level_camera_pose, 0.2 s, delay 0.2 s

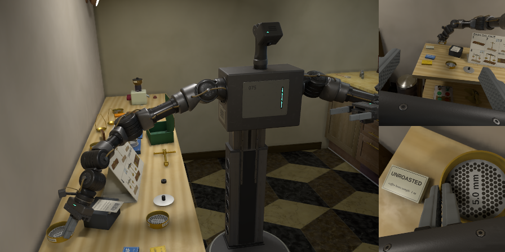R -465 752 956, -43 78 -46, -73 0 68, 4. L 544 386 1119, -98 7 -16, -15 13 98, 110. Base. Camera 1637, -1 35 94, 100 3 0
R384688489457578454427500568004 L636597530402507484485513598110 B500500500

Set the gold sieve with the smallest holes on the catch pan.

R394665495458578454425499566000
